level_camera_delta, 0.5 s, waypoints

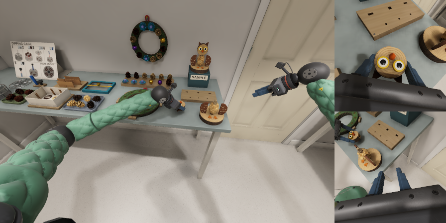R 469 399 580, -49 74 46, 69 0 73, 32. L 73 542 652, 54 72 45, 62 2 -78, 74. Base. Camera 586, 0 67 74, 100 0 0

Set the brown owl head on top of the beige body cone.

R501500500 L544440481524546542485 B500500500
